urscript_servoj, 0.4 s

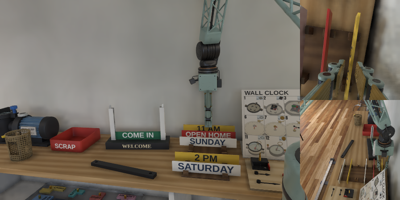R joints 66 45 110 -3 23 116, 332 -688 111, 0 -6 -100, 3 -100 6, 26. Torso joints 219. Camera 258 482 463, 29 -94 -20, -96 -29 -5
servoj([1.1474, 0.7857, 1.9121, -0.0564, 0.3932, 2.0164])
rq_move(217)
set_torso([0.219])

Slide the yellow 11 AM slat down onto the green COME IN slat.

servoj([1.1469, 0.8114, 1.9105, -0.0623, 0.3696, 2.0314])
rq_move(255)
